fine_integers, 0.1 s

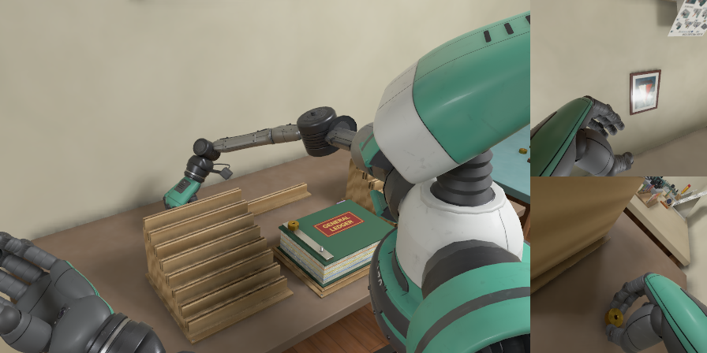R 530 -498 14, -1 0 -100, 68 73 -1, 20, tips 15 28 124, 24 64 125, 6 64 125, -10 40 63, -21 40 56. L 558 232 470, 65 23 73, -62 71 32, 34, tips 15 -22 125, 21 -71 125, 4 -72 126, -13 -72 121, -28 -74 110. Base. Camera 280 516 738, 3 -88 -48, -100 -4 2
53035,-49826,1376,-11427,-29160,80,2049,1507,2846,12379,2396,6360,12531,646,6430,12494,-957,4000,6264,-2106,3964,5606,55822,23207,46962,589,7739,7957,3414,1488,-2233,12477,2088,-7121,12533,418,-7174,12559,-1268,-7200,12124,-2760,-7368,10963,0,0,0

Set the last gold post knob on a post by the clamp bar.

53049,-49826,4020,-11430,-29167,80,601,1581,3854,12117,2294,5731,12360,638,5921,12317,-958,3989,6048,-2061,4022,5408,55805,23222,46973,587,7737,7956,3399,1497,-2245,12477,2090,-7109,12532,417,-7259,12556,-1266,-7204,12121,-2764,-7381,10963,1,-1,-1
